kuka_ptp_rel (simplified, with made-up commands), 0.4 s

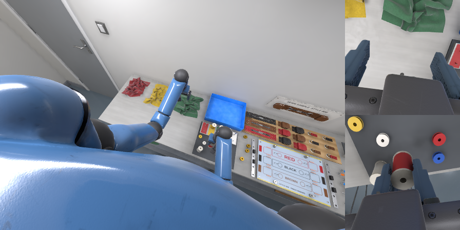R joints -11 -7 107 -1 -99 11, 382 -159 936, 0 -1 -100, 0 -100 1, 31. L joints -8 22 96 -2 -107 8, 586 148 1086, 20 0 -98, 0 -100 0, 94. Torso joints 845. Base. Camera 89 23 1752, 44 17 -88, 36 -93 0

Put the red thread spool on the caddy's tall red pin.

R: PTP_REL {A1 -2.43, A2 14.43, A3 -15.76, A4 0.00, A5 1.39, A6 2.44}
R: GRIP(17.8)
L: PTP_REL {A1 -0.04, A2 -0.20, A3 0.45, A4 -0.03, A5 -0.17, A6 0.02}
